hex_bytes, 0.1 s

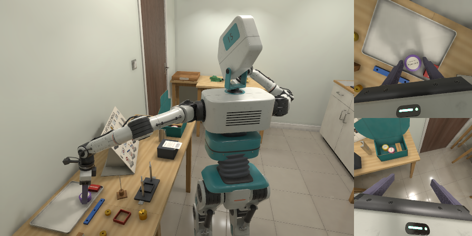R 343 517 1493, -45 82 35, 61 0 79, 128. L -461 782 795, -19 98 -7, -33 0 95, 69. Base. Camera 810, 0 42 91, 100 1 0

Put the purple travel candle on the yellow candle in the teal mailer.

800800800800800800000801801808800800800768800800800
